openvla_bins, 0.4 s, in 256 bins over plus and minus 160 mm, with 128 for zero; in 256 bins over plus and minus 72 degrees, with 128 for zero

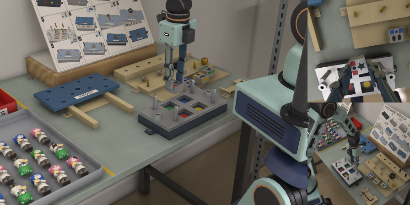R 62 -69 1261, -3 88 48, 67 -34 66, 39. Base. Camera 1436, 2 -88 -48

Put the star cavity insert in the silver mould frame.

135 139 102 127 180 156 55 128 128 128
